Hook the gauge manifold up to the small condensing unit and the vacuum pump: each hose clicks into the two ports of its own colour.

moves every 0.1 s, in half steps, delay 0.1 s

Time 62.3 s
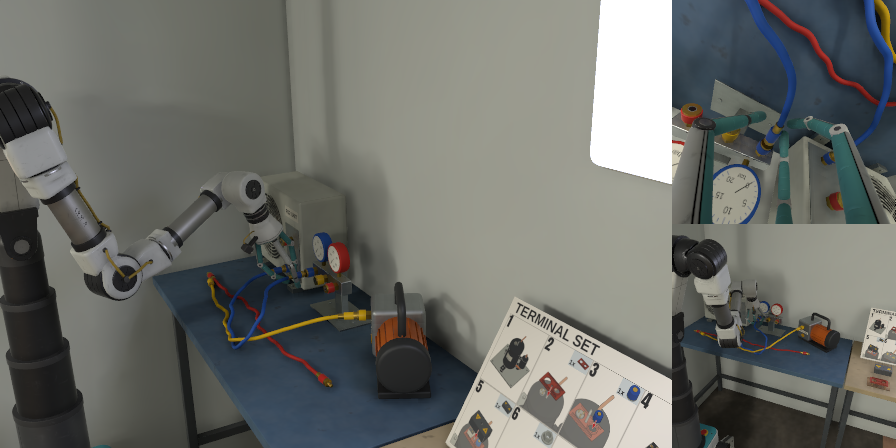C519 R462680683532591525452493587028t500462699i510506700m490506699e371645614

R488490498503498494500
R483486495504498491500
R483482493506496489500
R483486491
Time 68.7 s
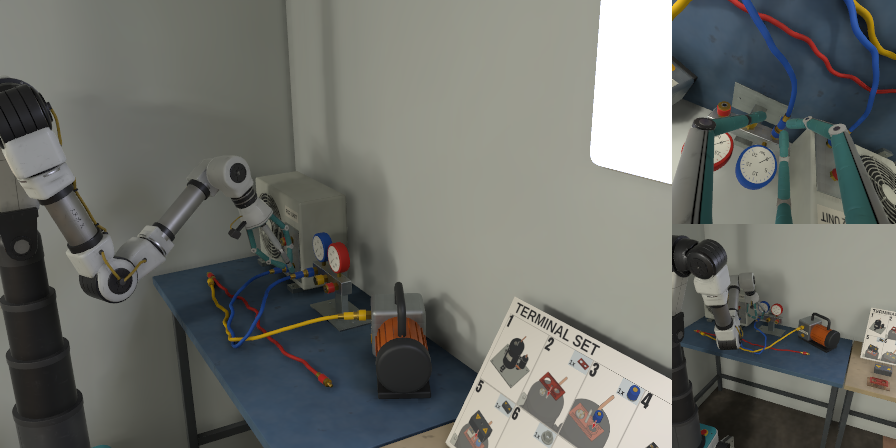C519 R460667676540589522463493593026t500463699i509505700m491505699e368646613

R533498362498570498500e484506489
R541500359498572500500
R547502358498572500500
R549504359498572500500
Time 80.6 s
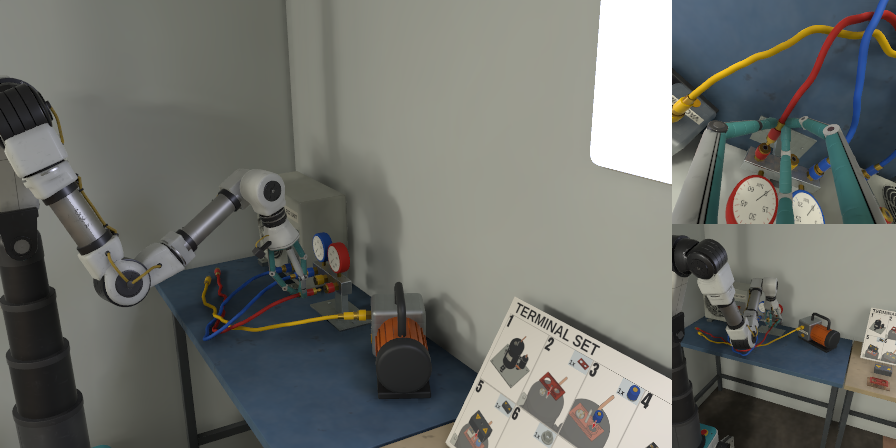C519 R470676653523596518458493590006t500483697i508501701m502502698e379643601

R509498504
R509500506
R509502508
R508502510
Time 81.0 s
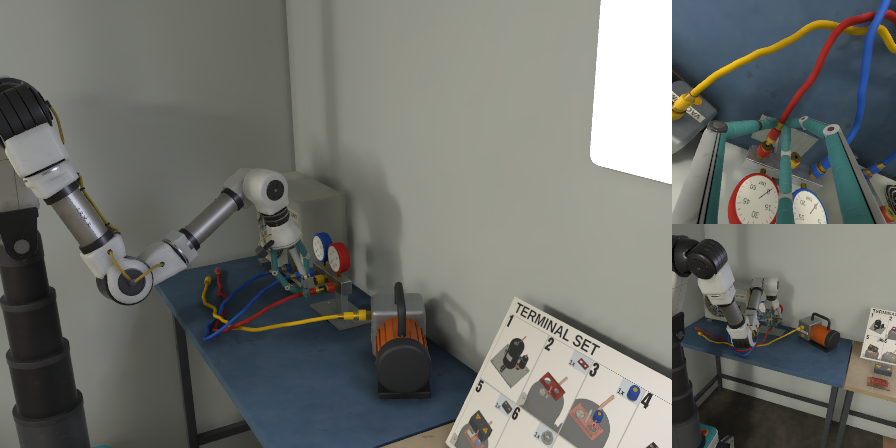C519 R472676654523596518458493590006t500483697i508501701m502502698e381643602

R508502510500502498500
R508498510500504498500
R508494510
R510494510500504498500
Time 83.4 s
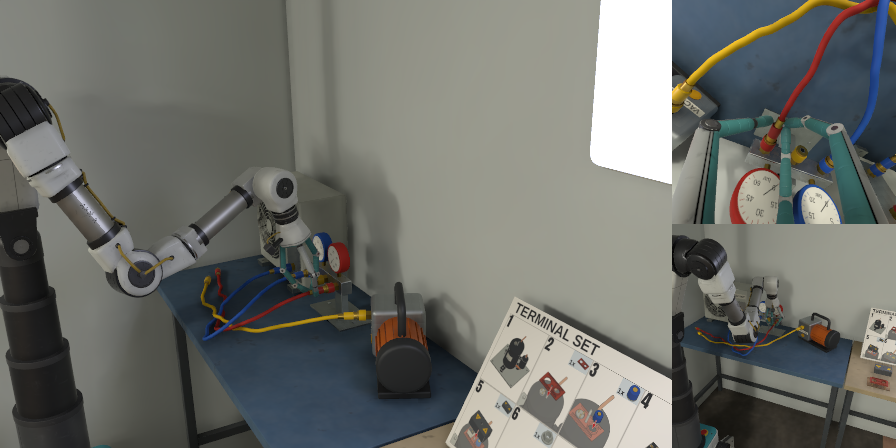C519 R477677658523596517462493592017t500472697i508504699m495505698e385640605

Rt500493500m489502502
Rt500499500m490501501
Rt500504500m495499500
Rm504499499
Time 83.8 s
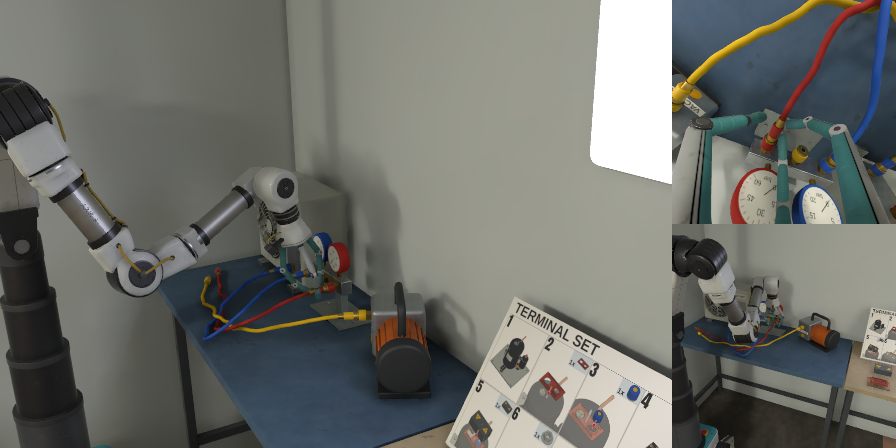C519 R477677657523596517462493592030t500465697i509505699m482507701e385640605

Rm509498498
Rm516497497
Rm517496496
Rm515496497
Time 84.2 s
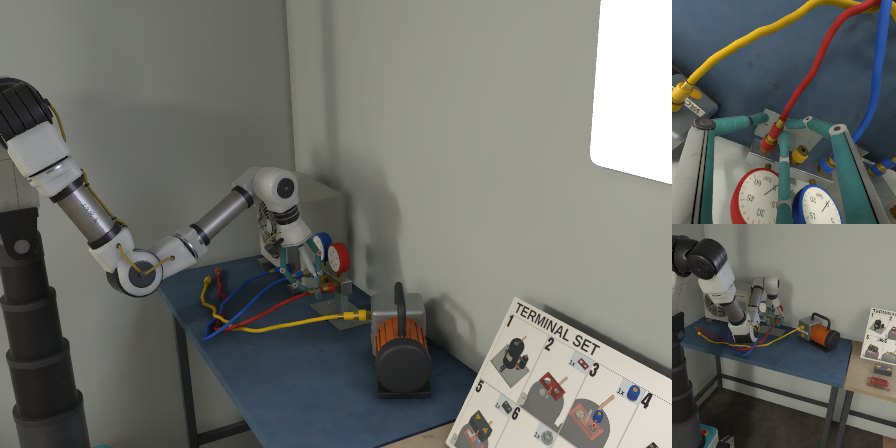C519 R477677657523596517462493592022t500467698i509505699m493506699e385640605

Rm506496498
Rm496496500
R498496500t500499501m490498502
R496486501m482499502
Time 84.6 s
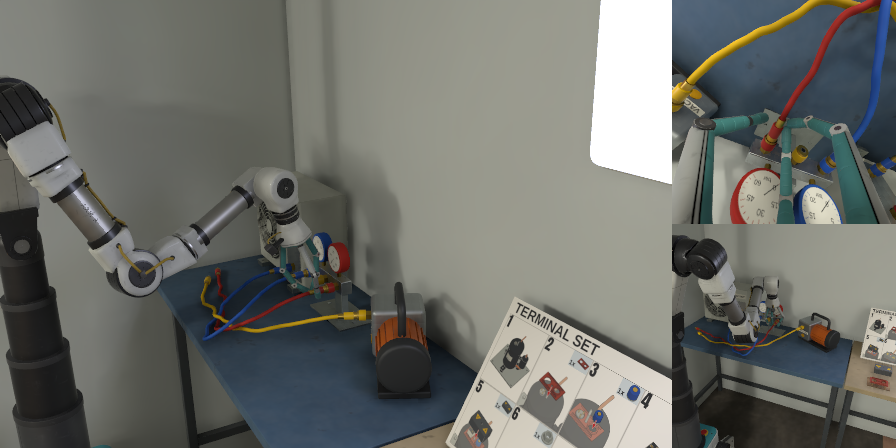C519 R477677657523596517462493592020t500467698i510506700m499505698e385640605

R496474501m480498502
R492456500500498498500m482499501
R481446503500494498500m492500501
R458446506501488496500t500499500m507502500
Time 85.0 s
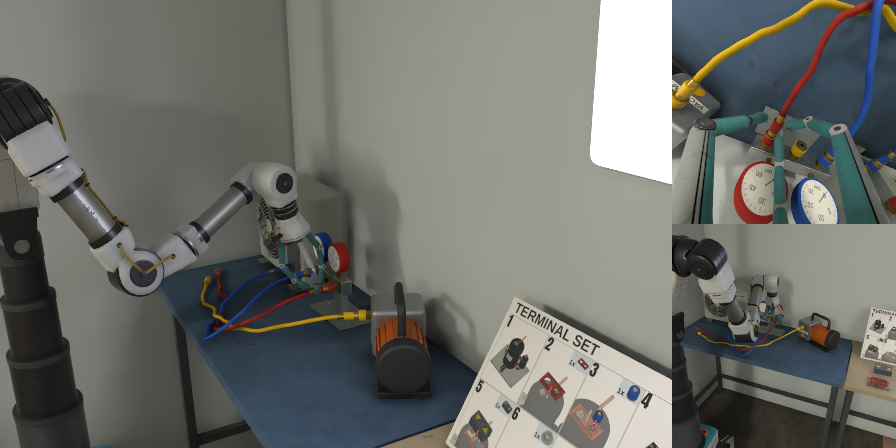C519 R477673657523596517461493592033t500466699i509506699m476503700e386640606

R433454518503482494500t500498500m513502499
R405470541503472493500t500497501m513501499e451524493
R383482567506464491500e436530496
R372492594508456489500e431528501
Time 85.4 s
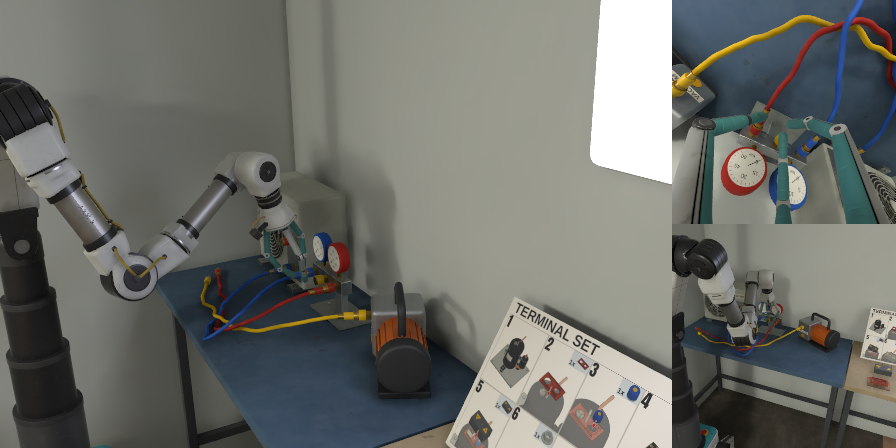C519 R464666663525594522449494586027t500463699i509506699m489505700e379643604

R371498610510454490500e435526502
R374504616510452490500e440520503
R377508619510452490500e446516506
R379512621512452490500
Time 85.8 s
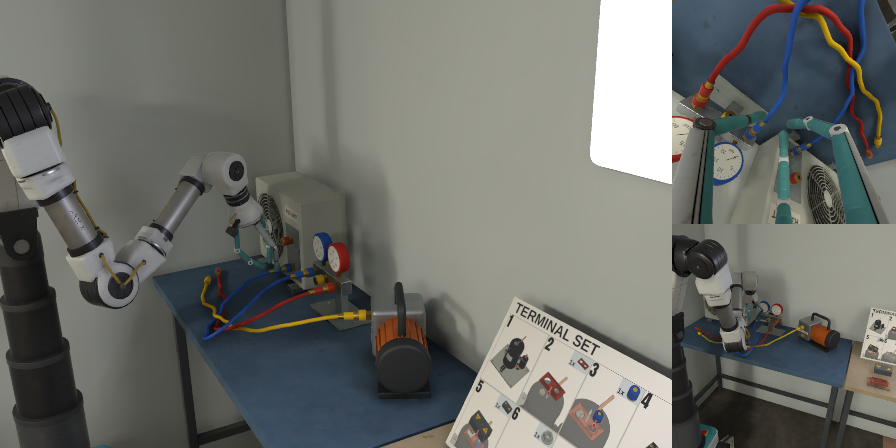C519 R446666679524592531430493571027t500463700i509506699m490505700e371646605

R379516621512452492500
R381522622514452492500e460510509
R381526620513454494500e464508509
R383534620515454495500e466506510
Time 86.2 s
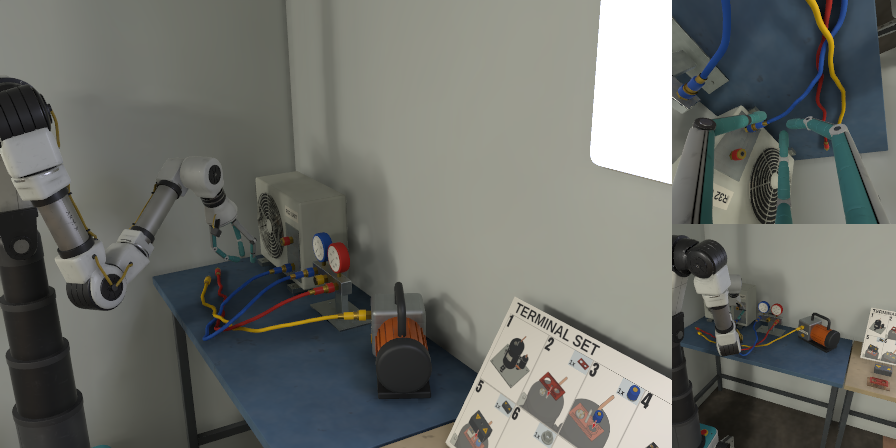C519 R427669700518589543414494550027t500463700i509506699m490505700e364648606

R386540619515452495500e473504511
R390552617515452495500e478504510
R395564610515454497500e484502511
R409568595515462499500e486502510
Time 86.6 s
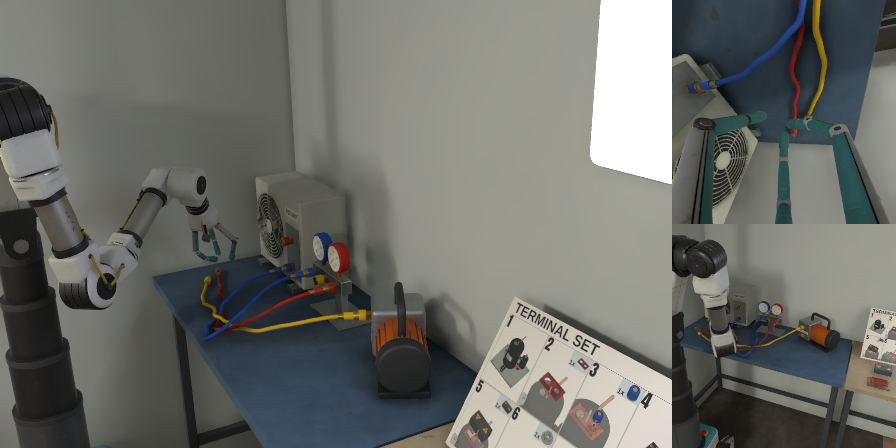C519 R408676720508584553403494525027t500463700i509506699m490505700e359649609

R426568576510470500500e488502510
R447558555508482500500
R462548538504490499500
R475534524
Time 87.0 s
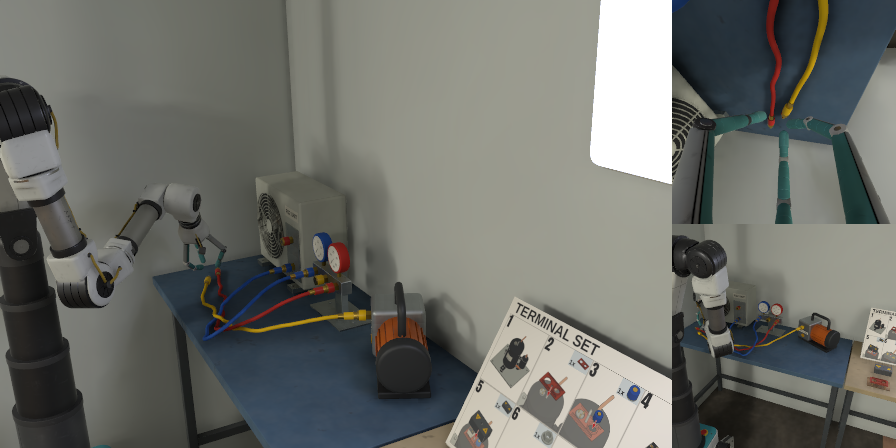C519 R396686732499581558401493509027t500463700i509506699m490505700e357649611

R485522513
R493512507
hold
hold
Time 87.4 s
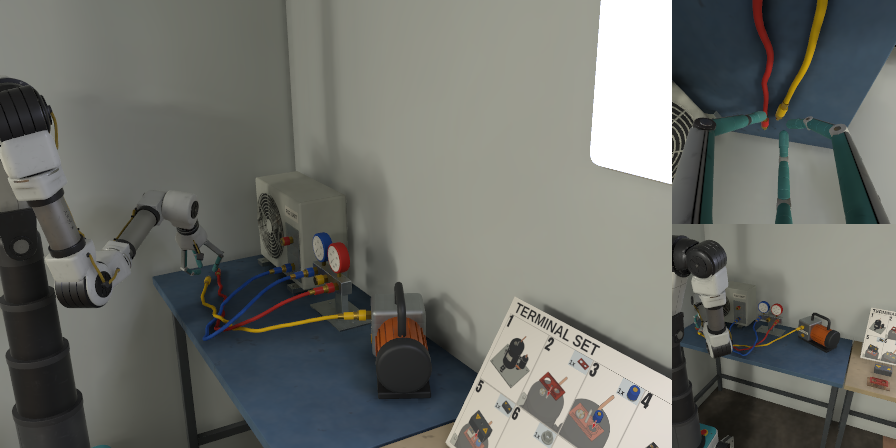C519 R394691735499581559401493508027t500463700i509506699m490505700e355649611

hold
R496518499500492500500t500503500i498499500m503499500
R496538497500484500500t500505500i496498500m505498500
R496552497500482500500t500505500i496498500m505497500
R496550497500484500500t500505500i496497500m505497500
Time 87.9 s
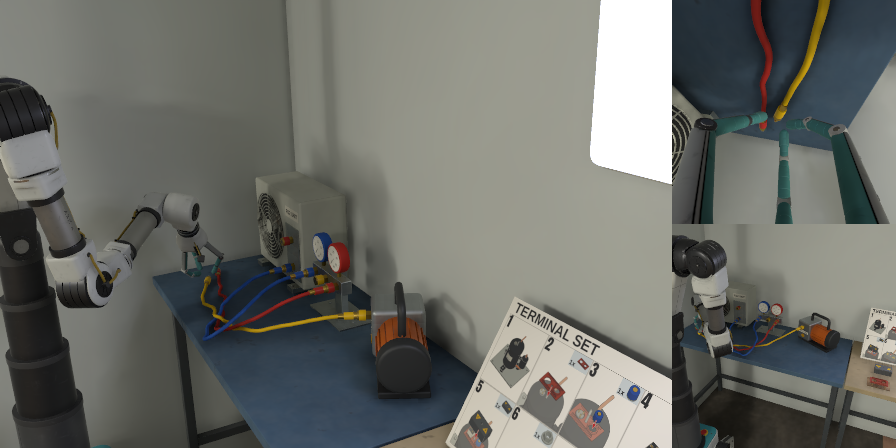C519 R393693735497581559400493504022t500465700i508505699m492504700e357649611

R496540497t500505500i496497500
R496528499t500505500
R500518500t500505500m503499499e498500502
R502512500t500505500e497498504
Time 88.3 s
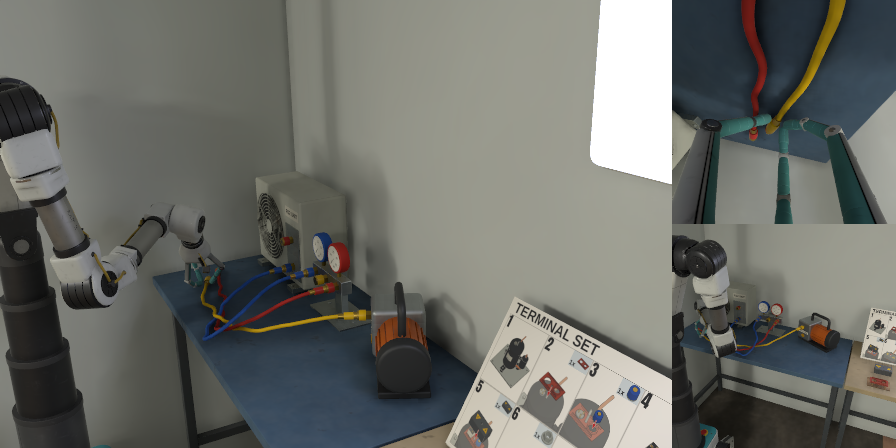C519 R393700734493581558400493497013t500472700i505502700m495502700e359649609

Rt500505500e499498504
Rt500505500
R500500500t500505500
Rt500501500
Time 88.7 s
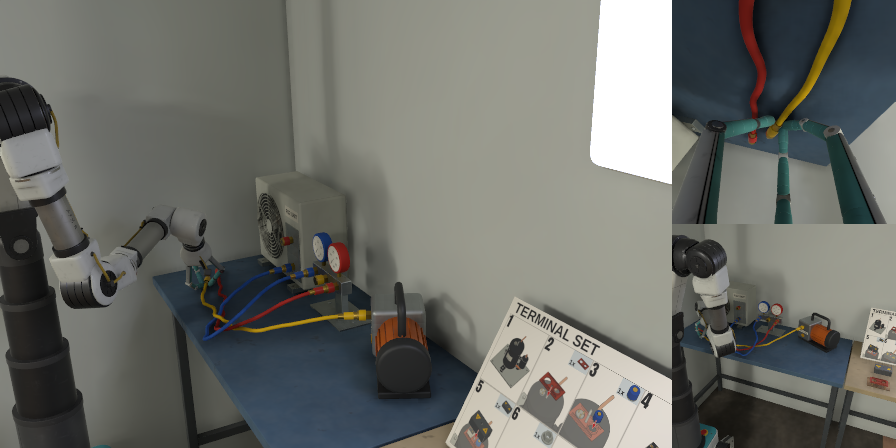C519 R393702734493581558400493497009t500478700i505502700m495502700e359649610

Rt500512496i484491493m518491492
Rt500524491i469482483m532482482
Rt500529488i464479477m538479476
R498498502t500523492i469483483m532483482
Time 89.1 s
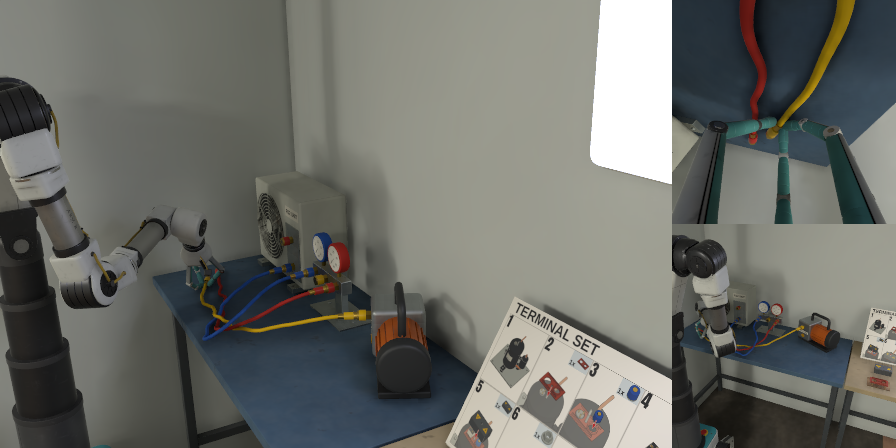C519 R393702734493581558400493497005t500481699i504501700m496501700e359649610

hold
Rt500522492
R498490502
R498478500
R501456494500504500500
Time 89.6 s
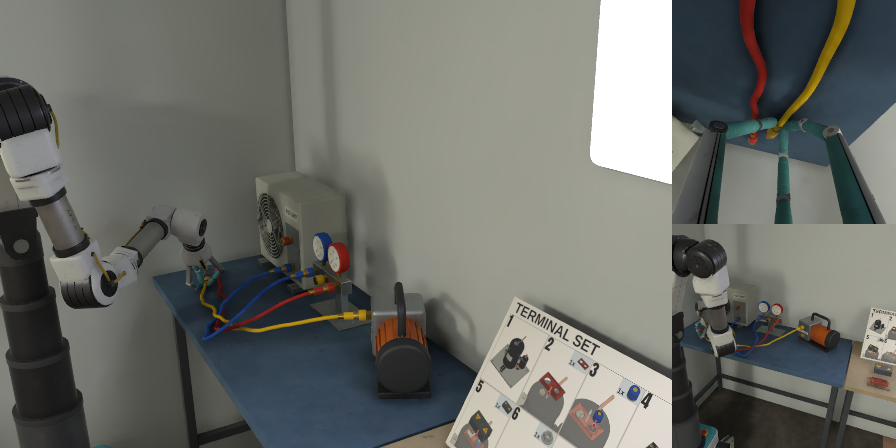C519 R393702734493581558400493497004t500482698i503501699m496501700e359649610

R507432487498512500500
R520408469498522500500e485504493
R535388446496534499500e476506487
R552384418496544501500t500526490i466481479m535481479e474508477
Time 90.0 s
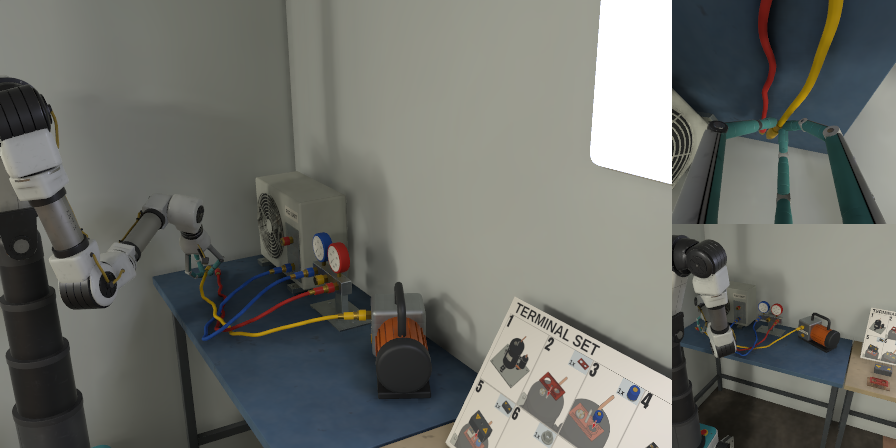C519 R396691731497581558400493505004t500482698i503501699m496501700e359649609

R567392395496550501500t500529488i462479476m539479476e477508469
R578412379496552501500t500532487i459477473m542477473e483506462
R586430370496552501500e486506459
R589446366496552501500e490504457
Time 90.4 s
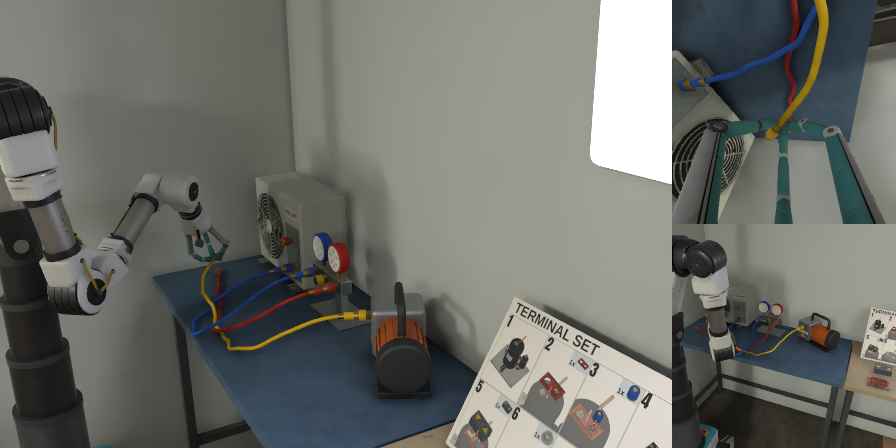C519 R408674714512582555405493531004t500482698i503501699m496501699e355650605

R593458363496552501500e493502460
R595470363496550501500e497500461
R599480364494550501500e500500465
R603490367495550503500e506498471
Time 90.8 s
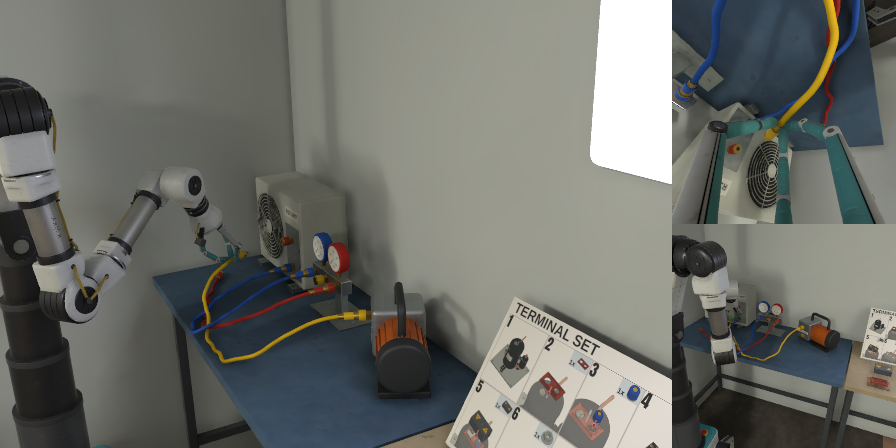C519 R427668689527584547420492560004t500482698i503502699m496501700e353651596

R608502372495552503500m542477472e511498476
R612514385495550503500t500531487e517498485
R611530407496546501500m543477472e521496496
R601538438496538501500
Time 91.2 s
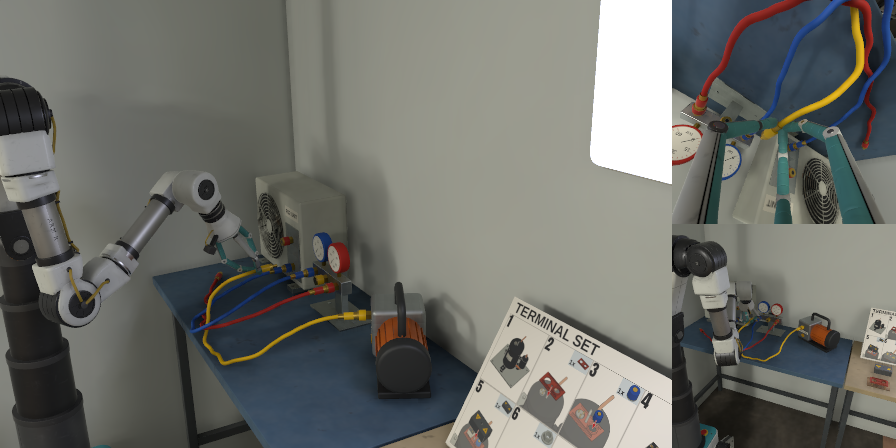C519 R443669671536585538438492578004t500483698i502502699m495501700e354651593

R583540469498528500500
R563532492498518500500
R544522506
R530512512
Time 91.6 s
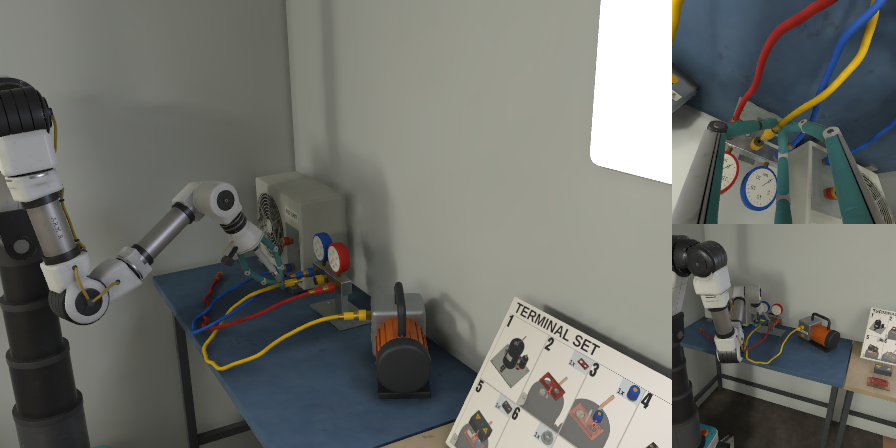C519 R457675665541586531451492587004t500483698i502502699m495501700e358650595

R519506510t500524491i468480480m536481479
R511500508t500521492i471482483m532483482
R505498505
hold
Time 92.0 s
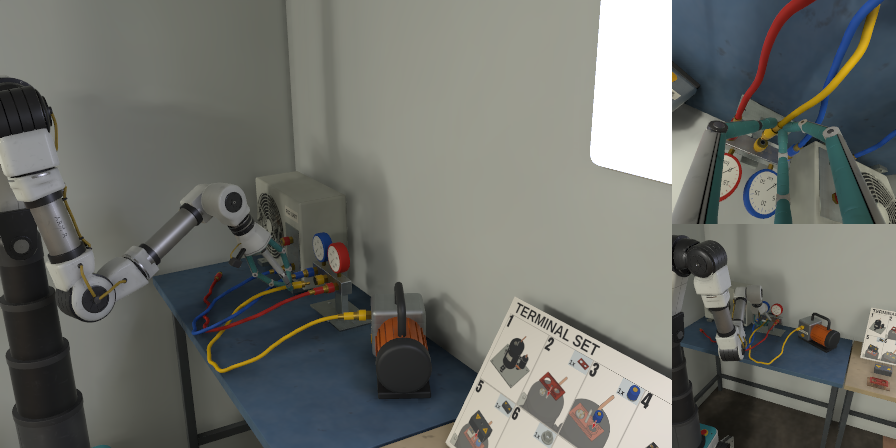C519 R461677666541586530451493587004t500482698i502502699m495501700e361649596

hold
hold
hold
R498496500498492500500
R500496498498484502500
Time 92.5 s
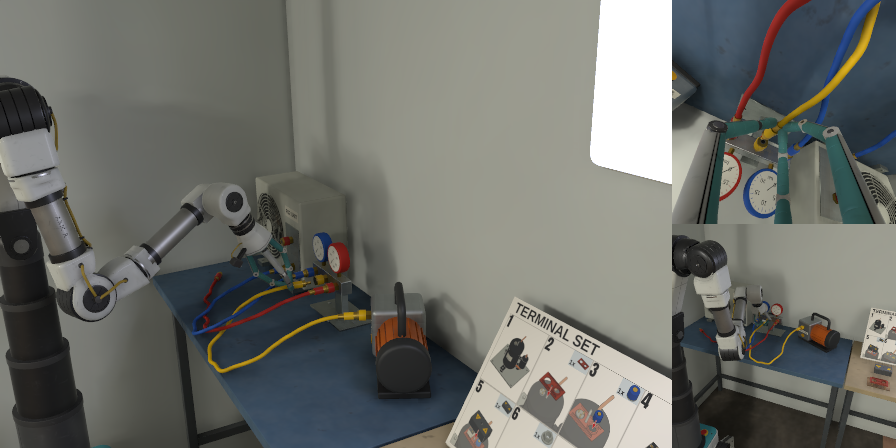C519 R461677666542586531451493587004t500482698i502502699m495501700e362649597

R501496496498478502500
R503496494500476502500
R501496496500480502500
Rt500524492i469481482m535482481
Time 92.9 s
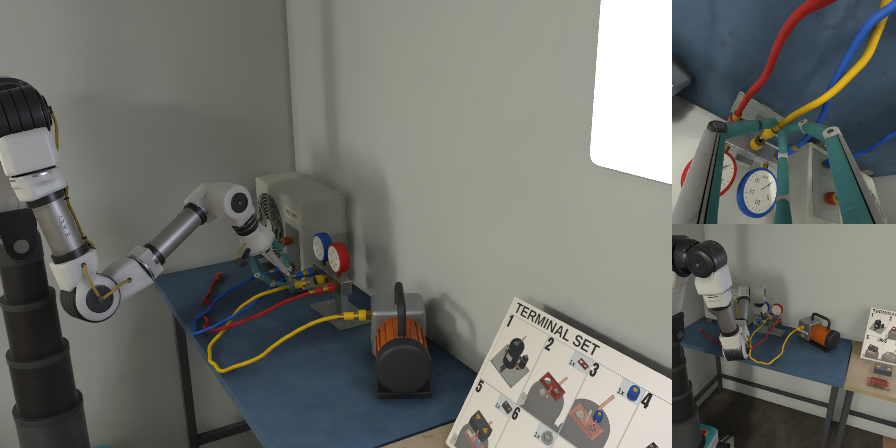C519 R461677666537586534442493581004t500482698i502502699m495501700e365648593

R498498500500492500500t500527490i466479478m538480477
Rt500530488i462477475m542478474
R498498500500498500500t500531487i461476473m544477472
hold
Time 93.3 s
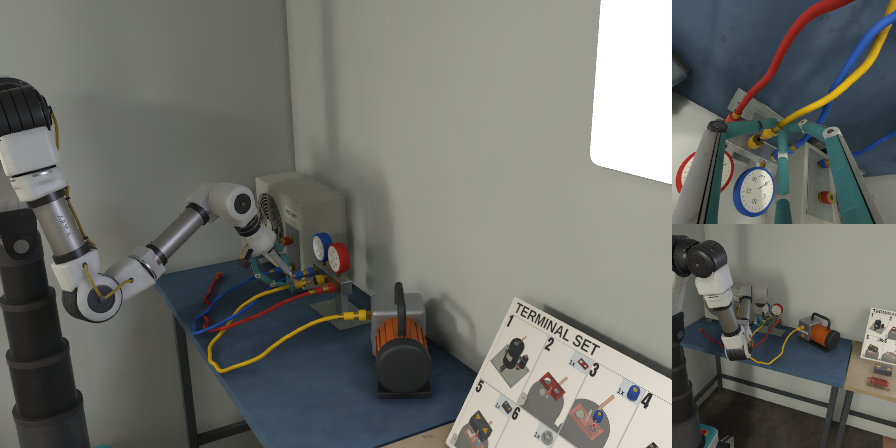C519 R461677666535586536438493578004t500482698i501502699m495501700e366648592

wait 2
R498498502
R501498504
R503496505
R507494503
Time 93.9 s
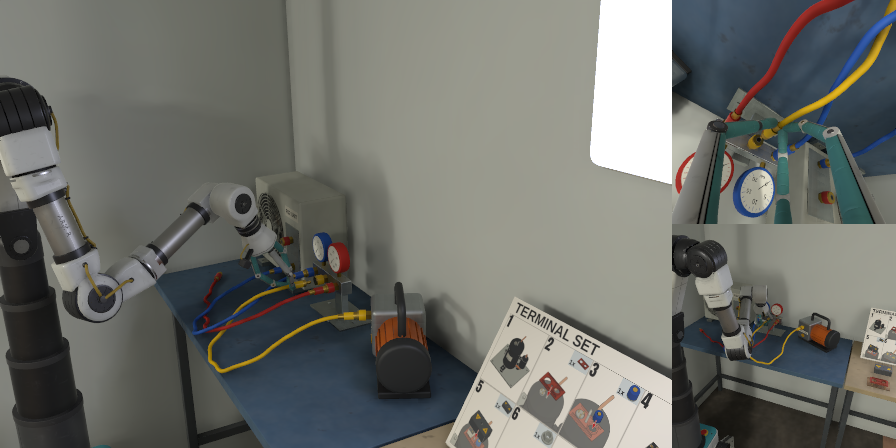C519 R462677666535586536438492578004t500483697i501502699m495501700e366648592

R507494503
R509498504
R509500508e508500512
R509502508
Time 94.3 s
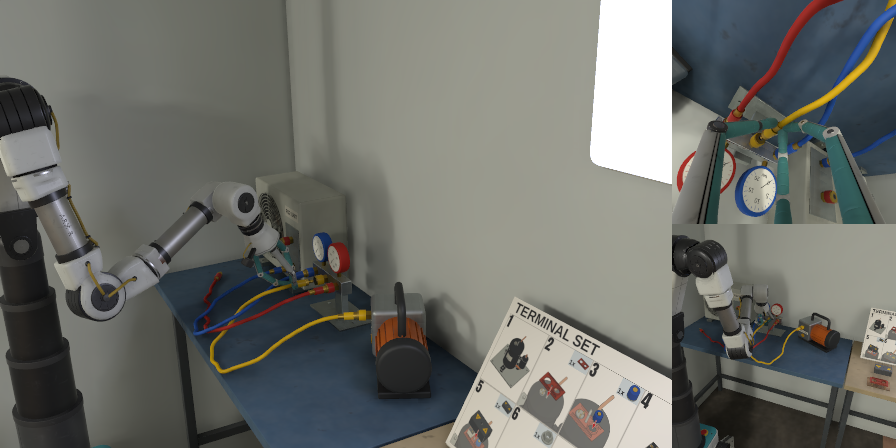C519 R463677667535587536438492578004t500483698i501502699m495501700e368647592

R510500510
R511498508500498498500
R511498508
R511496508
